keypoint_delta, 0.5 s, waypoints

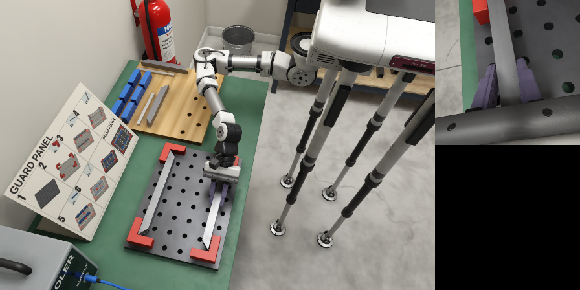R 1 944 449, -18 66 -73, -97 0 23, 25. Base. Camera 999, 0 82 58, 100 0 0

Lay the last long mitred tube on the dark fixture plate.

R502511500476499504524499493 B500500500
